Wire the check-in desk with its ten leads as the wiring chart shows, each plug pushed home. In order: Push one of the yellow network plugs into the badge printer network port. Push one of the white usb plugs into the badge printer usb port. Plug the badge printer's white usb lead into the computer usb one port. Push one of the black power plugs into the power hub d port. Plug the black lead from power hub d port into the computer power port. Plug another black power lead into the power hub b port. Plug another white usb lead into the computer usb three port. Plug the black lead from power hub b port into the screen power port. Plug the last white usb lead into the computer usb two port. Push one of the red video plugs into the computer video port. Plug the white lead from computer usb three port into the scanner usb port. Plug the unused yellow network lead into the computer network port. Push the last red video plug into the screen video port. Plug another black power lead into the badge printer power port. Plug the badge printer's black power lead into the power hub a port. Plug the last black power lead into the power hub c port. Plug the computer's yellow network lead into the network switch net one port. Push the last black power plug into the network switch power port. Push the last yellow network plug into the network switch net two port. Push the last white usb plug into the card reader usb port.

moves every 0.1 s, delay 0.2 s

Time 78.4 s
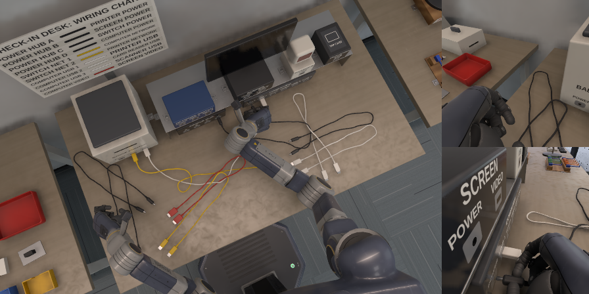C579 R531805344484584551596501529001t518535607i519557610m507545562r490543555l478543551e575773265 L416781253510588546598500479013t517473607i517433608m507457574r490460566l478461559e484785184

R500499501t502519489i503481487r500500501l501499500
Rt502521487i504479485
Rt503524484i505477482
Rt504526482i506475480
Rt505528479i507473477
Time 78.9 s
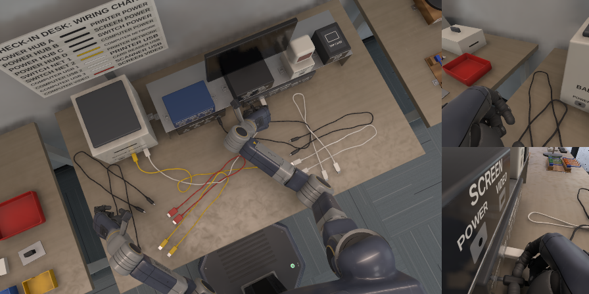C579 R531805345484584551596501529001t517535607i519557610m507545562r490543556l478542551e575773266 L416781253510588546598500479013t517473607i517433608m507457574r490460566l478461559e484785184

Rt505529478i507472476
R500499501
R499499502
R498499503
R498499505
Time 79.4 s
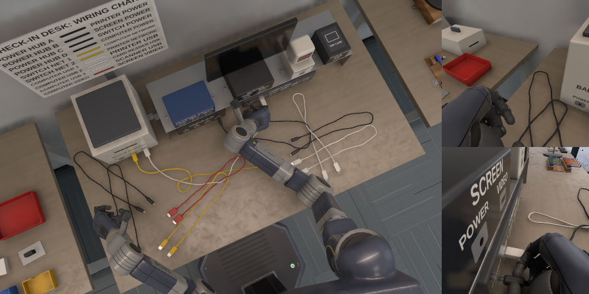C579 R530805345484584551596501529001t517535607i518557610m507545562r490543556l478542551e575773266 L416781253510588546598500479013t517473607i517433608m507457574r490460566l478461559e484785184

R498499505
hold
hold
R498499504
R497499505
R497499506
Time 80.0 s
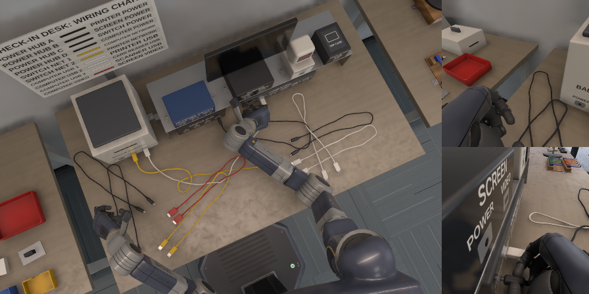C579 R530805345484584551596501529001t517536607i518557610m507545562r490543556l478542551e574772267 L417781253510588546598500479013t517473607i517433608m507457574r490460566l478461559e484785184

R497498506
hold
hold
R497498505
hold
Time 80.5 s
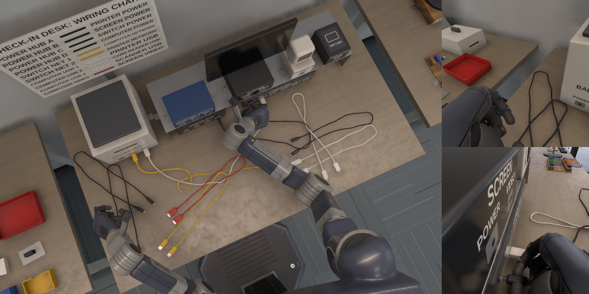C579 R529805346484585551596501529000t515537606i518558610m507545562r490543556l478542551e574771267 L417781253510588546598500479013t517473607i517433608m507457574r490460566l478461559e484785184

R496498506
R495498507
hold
hold
R500499500
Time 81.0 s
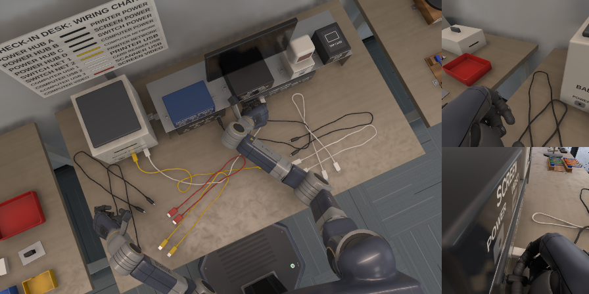C579 R529805347485585551596501528000t515537606i518559610m507545562r490543556l478542551e573771268 L417781253510588546598500479013t517473607i517433608m507457574r490460566l478461559e484785184

R503500497t507526481i507471476m500500501
R503500497t505520487i505476482m500499503r500499502l500499501
Rt504506496i502491492m500498507r500499503l501499503
Rt503496501i500502497m500499507r500498508l501498507
R501499498t502495502i499504498m500500506r500498508l500499505
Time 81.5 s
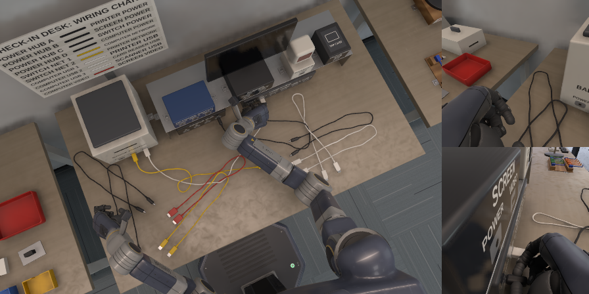C579 R529805347484584551596501529000t516536606i519558610m507544566r490542558l478541552e574772267 L416781253510588546598500479013t517473607i517433608m507457574r490460566l478461559e484785184

Rt501495501i499505499m500501506r500499506
Ri499504500r499500504l500500502
Rt500499499i499503500l501499502
R501499499t500501499r500500501l500500502
R503494497l500500501
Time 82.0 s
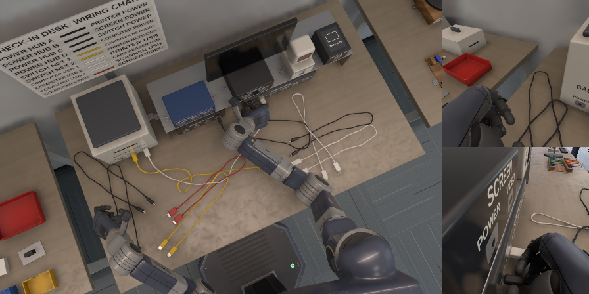C579 R529805346484584551596501529007t518531607i518563607m507544574r490541567l479539558e574772267 L416781253510588546598500479013t517473607i517433608m507457574r490460566l478461559e484785184

R506488492t500497500i499505500r500500499
R514483475500495500500i500503500e519511483
R523481461500489500500i500501500e530520465
R530486463499479500500e529526440
R533493473498470499500e517525420
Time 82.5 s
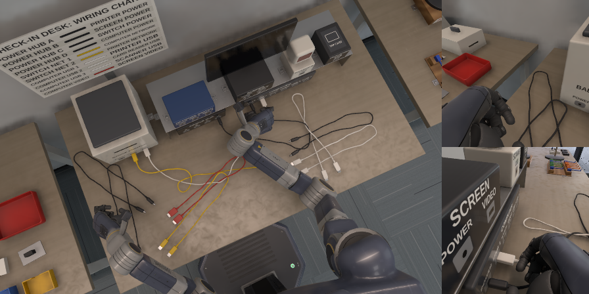C579 R535798336480584550593501537012t518529606i518567607m507544574r490541566l478539559e582777258 L416781253510588546598500479013t517473607i517433608m507457574r490460566l478461559e484785184

R532496482499468498500
R529498489500469498500
R527499492500470499500
R527500494500471499500
R528501494500470498500
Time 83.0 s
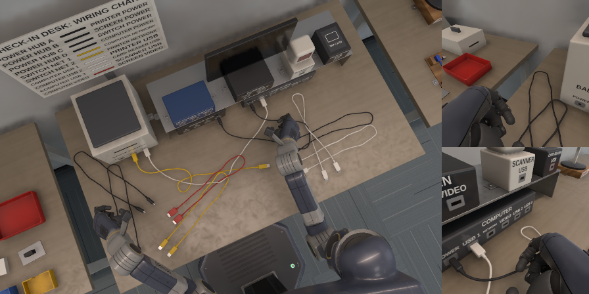C579 R551796326458586528558501582012t518528606i518566607m507544574r490540566l478539559e581785222 L416781253510588546598500479013t517473607i517433608m507457574r490460566l478461559e484785184

R530502493500467497500
R532503492500466498500
R535505491500465498500
R536507491501467499500
R531507492501477500500
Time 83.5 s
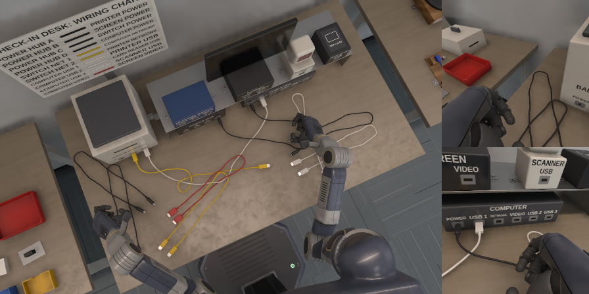C579 R568798321453588500500501600012t518528606i518566607m507544574r490540566l478539559e583785225 L416781253510588546598500479013t517473607i517433608m507457574r490460566l478461559e484785184

R522506493501488499500
R510503496
R502501498500499500500
hold
hold
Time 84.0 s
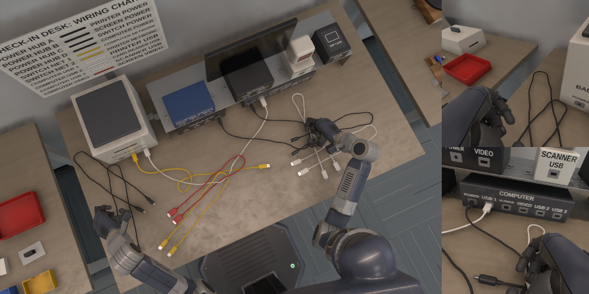C579 R578801319454588490478499597012t518528606i518566607m507544574r490540566l478539559e588784230 L417781253510588546598500479013t517473607i517433608m507457574r490460566l478461559e484785184

R494501499498497499500t500501500
R487503498496494499500t500504499i500496499m500500499r500500499
R483505498496493499500t500502500i500498500m499500500r500499500
R483506497496492499500t500505498i501496498m500500499r500500499
R487510497497493499500t500500501i500500501m500500501r500500501
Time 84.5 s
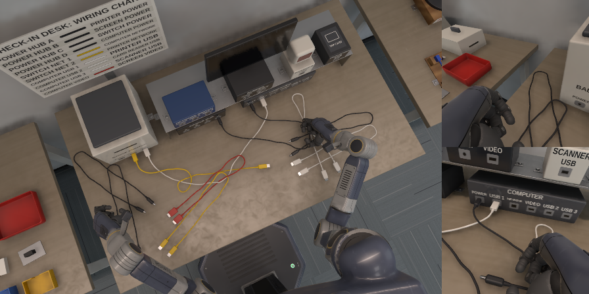C579 R573803318456588483471504595008t518531606i518564607m506544574r490540566l478539559e590784232 L417781253510588546598500479013t517473607i517433608m507457574r490460566l478461559e484785184

R492514498498496499500t500502499i501496499m500500499r500500499l501500499
R496513499t500498501i500501501m500500501r500500501l501500500
R499508499
R499504502i499502501l500500501e504499500
R499502504
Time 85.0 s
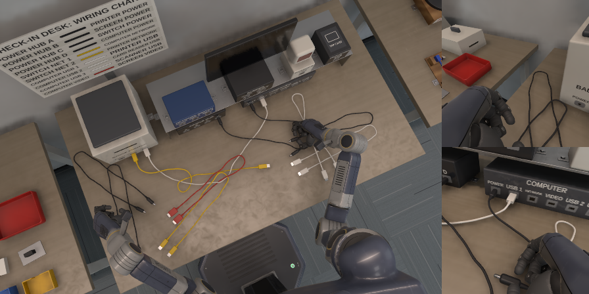C579 R569809317459588477464508593007t518531606i518563607m506544574r490540566l479539559e590784233 L417781253510588546598500479013t517473607i517433608m507457574r490460566l478461559e484785184

R499501503
hold
Rr500500499
Rt500504500i501496500
Rt500505500i501495500
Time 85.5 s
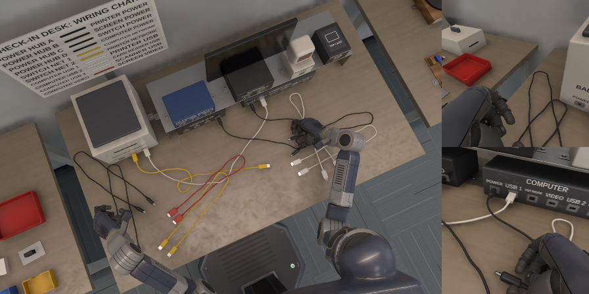C579 R569809319459588477464508593008t518531606i518563608m507544575r490540566l479539559e591783233 L417781253510588546598500479013t517473607i517433608m507457574r490460566l478461559e484785184

hold
Ri500495500
Rt500502498i500495498m500500499
Rt502514491i503485491m500500497r500500498l500500498
Rt503524483i505477482r500500497
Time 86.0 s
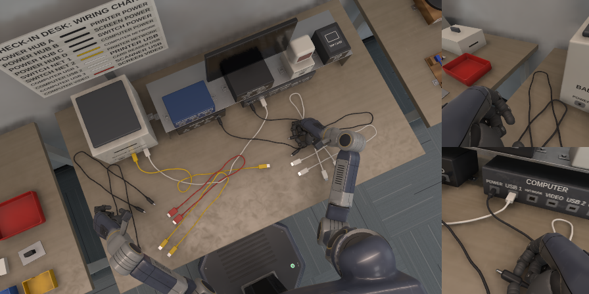C579 R569809319459588477464508593002t518534607i518558608m507544574r490540566l479539559e591783233 L417781253510588546598500479013t517473607i517433608m507457574r490460566l478461559e484785184

Rt503526481i506475480m500500497r500500497l501500497
Rm500500497r500500497
Rt503526481m500500497r500500497l501501498
Ri506474479m500500497r500500497l501501498
Rt503526480m500500497r500500497l500500498
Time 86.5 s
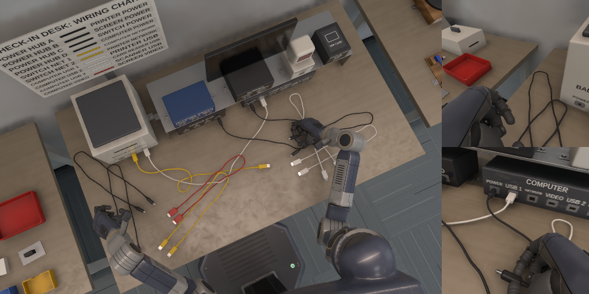C579 R569809319459588477464508593000t518536606i519558608m507544569r490540562l479539556e591783233 L417781253510588546598500479013t517473607i517433608m507457574r490460566l478461559e484785184

Ri506473479m500500497l500500498
Rm500500497r500501497l500500498
hold
Rt504527480m500501497l500501498
hold
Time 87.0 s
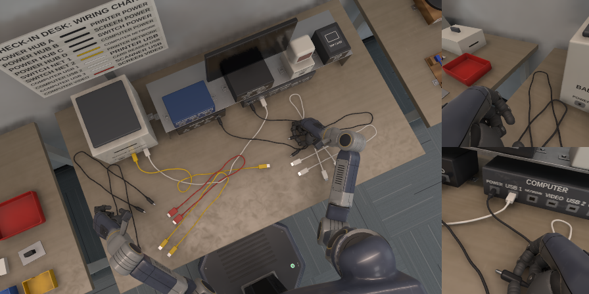C579 R569809319459588477464508593000t518536606i518559609m507544565r490541558l479540553e591783233 L417781253510588546598500479013t517473607i517433608m507457574r490460566l478461559e484785184

R500498499r500501499
R500492499
R496483498500502501500
R482473496500508501500i507472477r499501499l500501499
R467471493501515500500
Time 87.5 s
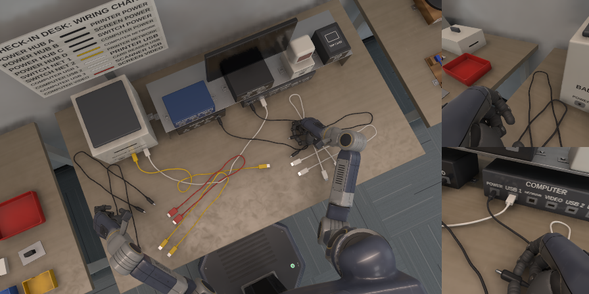C579 R568806318458588477465508593000t518537606i518559609m507545563r490542557l478541551e591783234 L417781253510588546598500479013t517473607i517433608m507457574r490460566l478461559e484785184

R456483490501521500500
R450496489501525500500
R450500490501528500500
R452500490501529500500
R457500490501527500500
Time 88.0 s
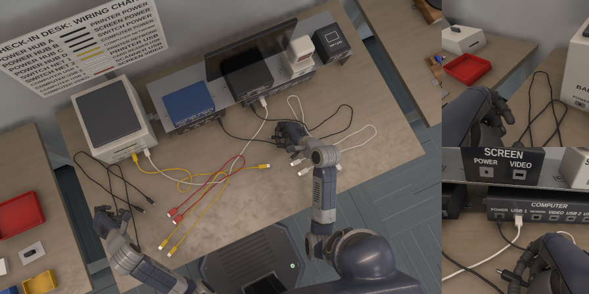C579 R544798315453588497506507600000t518537606i518559609m507545563r490542556l478542551e580784220 L416781253510588546598500479013t517473607i517433608m507457574r490460566l478461559e484785184

R461500491502526500500
R463501493501525499500
R463501493501525499500e519498562
R464501493501525499500e509491580
R465501494501524500500e487484578
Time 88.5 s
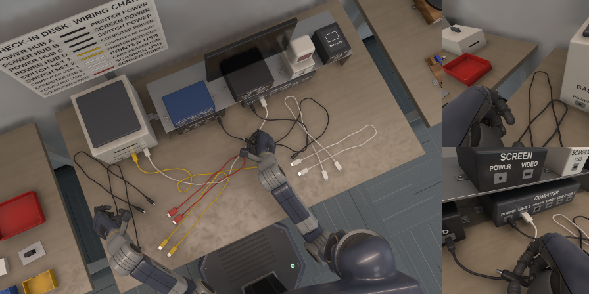C579 R521799311459589521552504585000t518537606i518559609m507545563r490542556l478542551e585784231 L416781253510588546598500479013t517473607i517433608m507457574r490460566l478461559e484785184

R464499494501523500500
R460499493501523499500
R454500492500524499500
R452503496500521500500
R455510508500515500500
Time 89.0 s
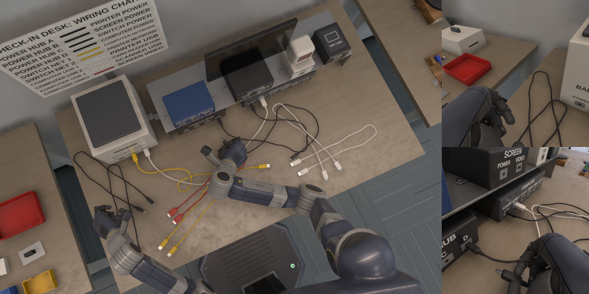C579 R500799308475588539585500553000t518537606i518559609m507545563r490542556l478542551e564773262 L416781253510588546598500479013t517473607i517433608m507457574r490460566l478461559e484785184

R464514517500510500500
R479512517
R492508513
R499504507
hold
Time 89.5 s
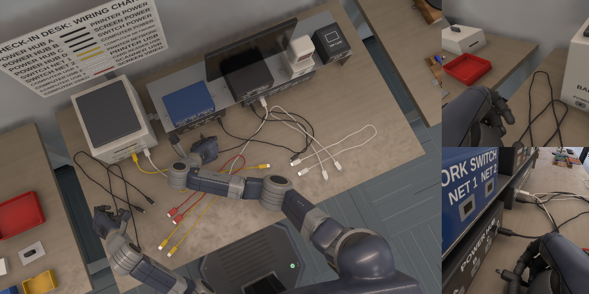C579 R484805315482588544592500538000t518537606i518559609m507545563r490542556l478542551e542762265 L416781253510588546598500479013t517473607i517433608m507457574r490460566l478461559e484785184

hold
hold
hold
R500499504500497500500
R497499507500495500500
R496499508500495500500
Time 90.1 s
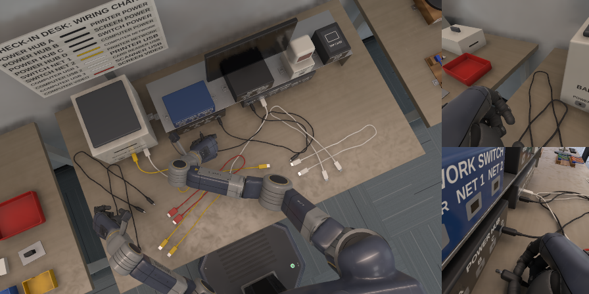C579 R483805316481588543591500541000t518537606i518559609m507545563r490542556l478542551e543762265 L416781253510588546598500479013t517473607i517433608m507457574r490460566l478461559e484785184

R497499508500496500500
R498499507
R499499505
R498499504
R498498504
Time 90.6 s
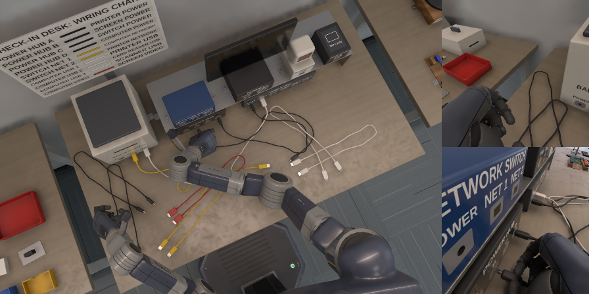C579 R481805320479588541589500546000t518537606i518559609m507545563r490542556l478542551e542760266 L416781253510588546598500479013t517473607i517433608m507457574r490460566l478461559e484785184

R499498504
hold
hold
R498498503
R497497504
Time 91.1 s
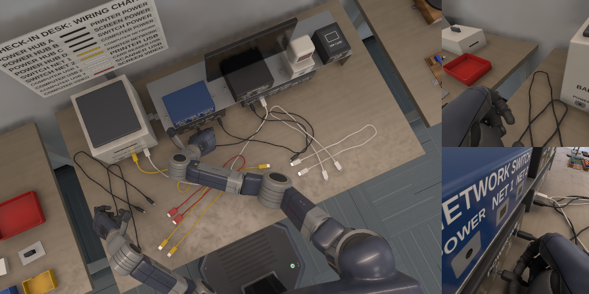C579 R481805321479589541589500546000t518537606i518559609m507545563r490542556l478542551e541760266 L416781253510588546598500479013t517473607i517433608m507457574r490460566l478461559e484785184

R497497506
R497497507
hold
R497497505
hold
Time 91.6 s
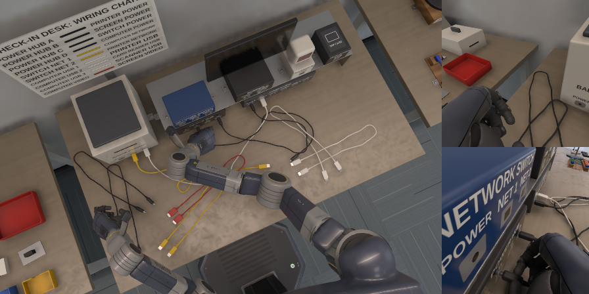C579 R481805322479589541589500545000t517537606i518559609m507545563r490542556l478542551e541759267 L416781252510588546598500479013t517473607i517433608m507457574r490460566l478461559e484785184

hold
R496497504
R495497505
hold
R496498504
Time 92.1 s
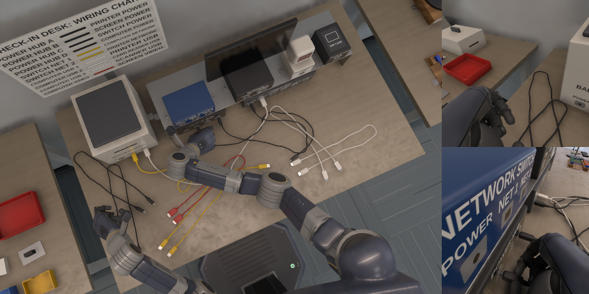C579 R480805323479589541589500545000t517537606i518559609m507545563r490542556l478542551e540758267 L417781253510588546598500479013t517473607i517433608m507457574r490460566l478461559e484785184

hold
R497497503
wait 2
R496497504
R496497505
hold
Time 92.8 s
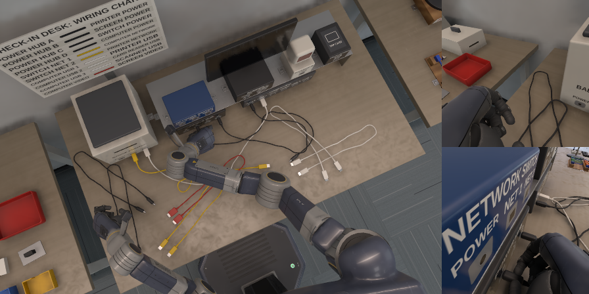C579 R480805323479589541589500545000t517537606i518560609m507545563r490542556l478542551e539758267 L416781253510588546598500479013t517473607i517433608m507457574r490460566l478461559e484785184

hold
R499498502
R502499498t504520486i506476484r500501500e506501503
R503499498t501508496i502491496r500501500e505501503
Rt500499500i500501500r500499500
Rt500498500i500503500r500499500
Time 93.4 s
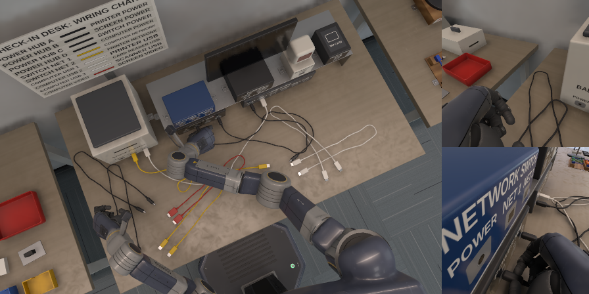C579 R480805323478588542589500546000t517537606i518559609m507545563r490543556l478542551e541758268 L416781253510588546598500479013t517473607i517433608m507457574r490460566l478461559e484784184

Rt499497500i499504500
R501500499t499497500i499504500
Rt500497500i500502500m500500501l500500501
Ri500500499m500499505r500500503l500500503
R502498499m500498507r500499504l500499503
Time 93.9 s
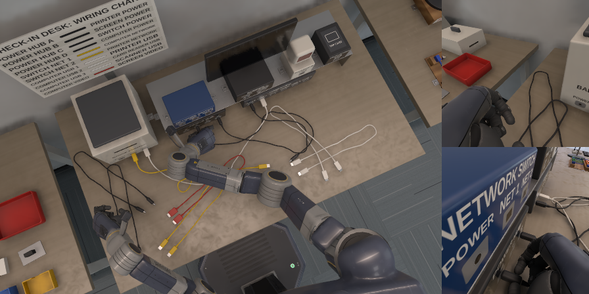C579 R480805323479588542589500546006t517533606i517564610m507545563r490542556l478542550e541759267 L416781253510588546598500479013t517473607i517433608m507457574r490460566l478461559e484785184

R503493497i500499499m500498508r500499507l501498504
R506488492t500496500i500503499m500500506
R514483479500497500500t500494500i500505499r500499504l501498504
R522480466500494500500m500501502r500500502
R533485475500487500500r500500502l501499503
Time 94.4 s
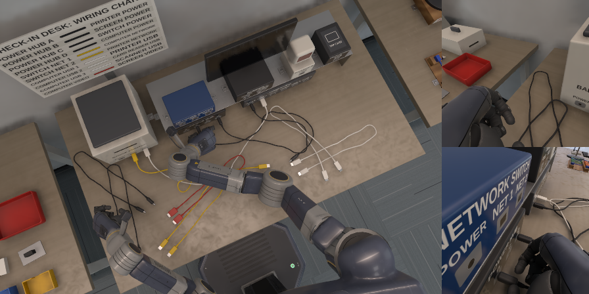C579 R482802320478588541589500546009t517530606i518565608m507543572r490541563l478540556e546762267 L416781253510588546598500479013t517473607i517433608m507457574r490460566l478461559e484785184

R544492494500478500500r500500502e563528493
R547497507499473500500e569528482
R543499513500472500500
R538500516501471500500l500501501
R535500516500471500500
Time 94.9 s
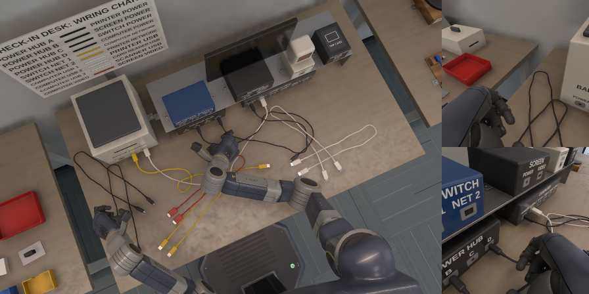C579 R502796314465589530566501575015t517526606i518568608m507544574r490540566l479538559e577777258 L416781253510588546598500479013t517473607i517433608m507457574r490460566l478461559e484785184

R535500515500471500500
R536500511501470500500
R537500507501469500500e514504471
R537499501501468500500
R538499495501466500500
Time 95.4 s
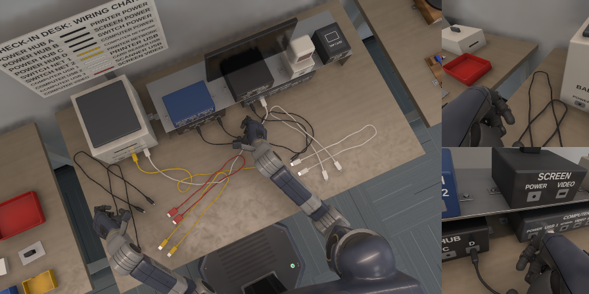C579 R521797320454588506515501599015t517526606i518568608m507544574r490540566l479539560e592783237 L416781253510588546598500479013t517473607i517433608m507457574r490460566l478461559e484785184

R536500489500465500500
R535500485500464500500
R535500483500464500500
R535500482500465500500e534484519
R535501481499464500500
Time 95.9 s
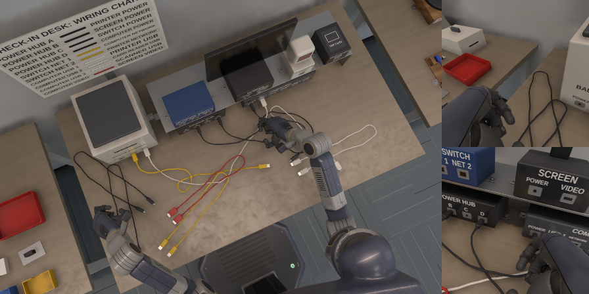C579 R541796315459588478452500588015t517526606i518568608m507544574r490540566l479539560e603779238 L416781253510588546598500479013t517473607i517433608m507457574r490460566l478461559e484785184

R536501481499464500500
R536499481499465500500
R537499480499465499500
R539500479500465499500
R541501479499466499500e524475517
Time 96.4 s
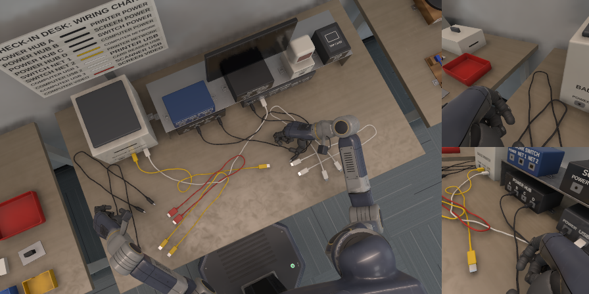C579 R561797304481588457408499539015t517526606i518568608m507544574r490540566l479539560e617770248 L417781253510588546598500479013t517473607i517433608m507457574r490460566l478461559e484785184

R545505480499468499500e532466516
R549508482499470499500e532463513
R541509487499478499500e524469510
R529508493499488499500e515478506
R516505497500495499500e507489503
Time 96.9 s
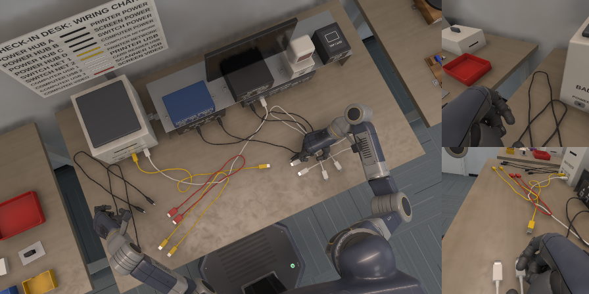C579 R586800294508588454402499481015t517526606i518568608m507544574r490540566l479539560e632754254 L417781253510588546598500479013t517473607i517433608m507457574r490460566l478461559e484785184

Re502496502
hold
hold
R500499499500500500500
hold
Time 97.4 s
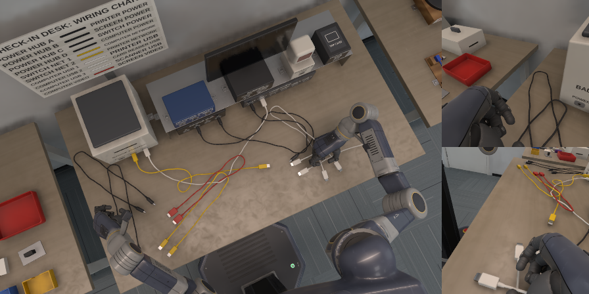C579 R592802293512588455403500475015t517526606i518568608m507544574r490540566l479539560e634751255 L417781253510588546598500479013t517473607i517433608m507457574r490460566l478461559e484785184

R500500497501500500500t500501500i500499500
R501502491503499501500t500505498i500495498m500500499r500500498l500500498e507496492
R502504486505498501500t500502500i500499500m500500501r500500499l500500499e513492487
R503505484507497502500t501506498i501495498m500500499r500500498l500500498e514491483
R502508484507497502500t500499501i500500501m500500501r500500501l500500501e511494482
R502512488505499501500i500501501e505500486
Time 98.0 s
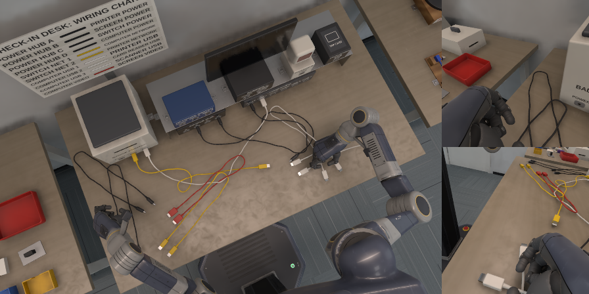C579 R593803289512591460404500472011t517529606i518566607m507544574r490540565l479539559e638749249 L417781253510588546598500479013t517473607i517433608m507457574r490460566l478461559e484785184

R501513493502499501500
R500510497
R500506499
R498503498
R497501498
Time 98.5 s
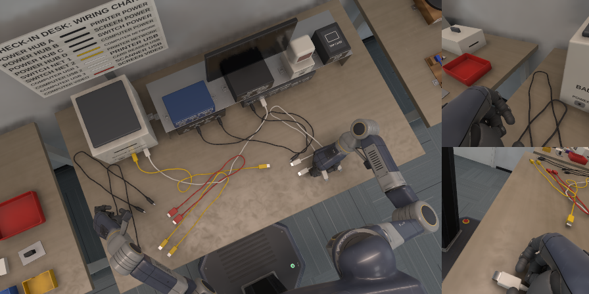C579 R593809285511593465405500470012t517528606i518566608m507544574r490540566l478539560e639750245 L417781253510588546598500479013t517473607i517433608m507457574r490460566l478461559e484785184

hold
R499499499
Rt500505500i500495500
hold
Ri500495500
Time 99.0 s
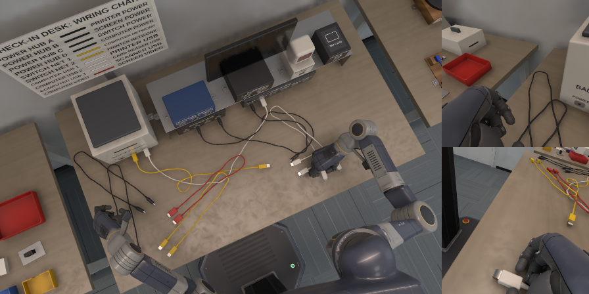C579 R593810285511593465405500470012t517528606i518566608m507544574r490540566l478539560e639750245 L417781253510588546598500479013t517473607i517433608m507457574r490460566l478461559e484785184

Ri500495500
Rt501505497i502493496m500500499r500500499l500500499
Rt502516490i503484489m500500497r500500497l500500497
Rt503525483i505477482l501500497
Rt503525484m500500497r500500497
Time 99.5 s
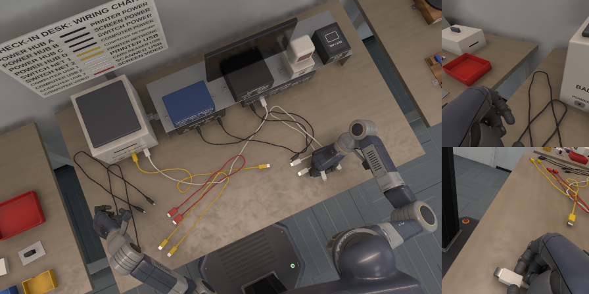C579 R593810285511593465405500470005t518532606i519560608m507544574r490540565l478539559e639750245 L417781253510588546598500479013t517473607i517433608m507457574r490460566l478461559e484785184

Rt504527483i503475482m500500497r500500497l501501498
Rm500500497l501501498
Ri505474481m500500497r500500497l500500498
Rt503526481m500500497l500500498
Rm500500497r500501497l500500498
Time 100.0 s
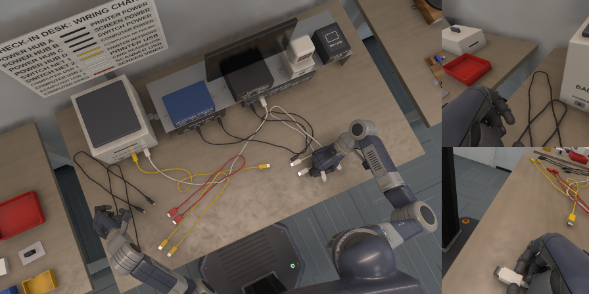C579 R593810285511593465405500470004t518533607i518560608m507544569r490540561l479540555e639750245 L417781253510588546598500479013t517473607i517433608m507457574r490460566l478461559e484785184

R500497499
R500490499m500500497r500501498l500501498
R501481503500504500500
R504472511500514500500
R508471520499524500500i506474480m500501499r500501499l500501499e507492493
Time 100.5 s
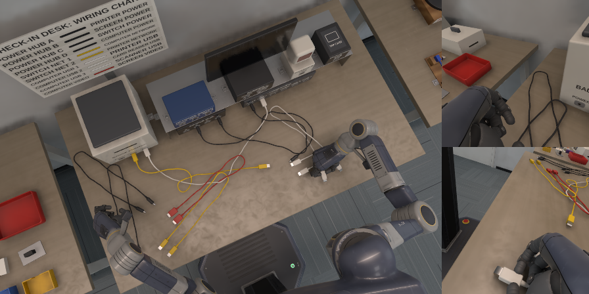C579 R593807285510593465404500470003t518534607i518561608m507544564r490541557l478541552e640749245 L417781253510588546598500479013t517473607i517433608m507457574r490460566l478461559e484785184

R511482527499530500500e505495493
R512493530499534500500e501502491
R511498529499535500500r499501499e500506488
R510499527499535500500e499507486
R510499525499535501500e498508483
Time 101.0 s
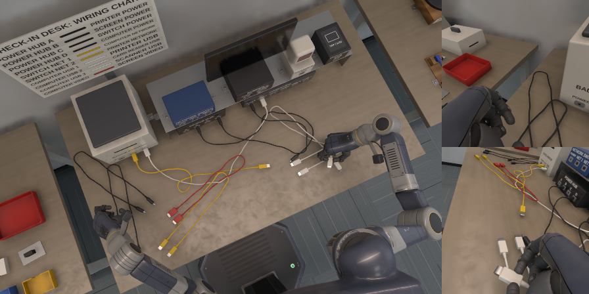C579 R597797299491592463403500522004t518534607i518561608m507545563r490542556l478542551e642748240 L417781253510588546598500479013t517473607i517433608m507457574r490460566l478461559e484785184

R510499524500535501500e497509481
R509500523500535500500e496510480
R508499523500535500500e489519481
R507499523500535501500e468540485
R507499522500536501500e456548490
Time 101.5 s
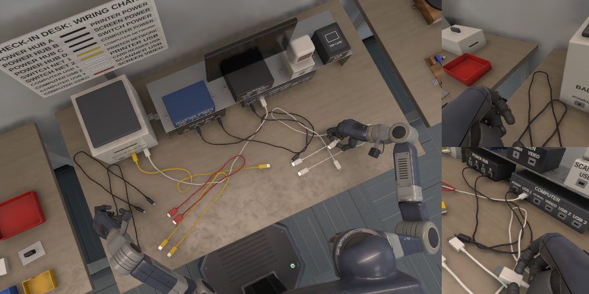C579 R602797314468592475438500578004t518534607i518561608m507545563r490543556l478542551e639755230 L417780253510588546598500479013t517473607i517433608m507457574r490460566l478461559e484785184

R506499522500536501500e455540495
R502500522500535501500e455533500
R497501523500535501500e453529504
R494501523500536501500e451526507
R489501522500536501500e452520508
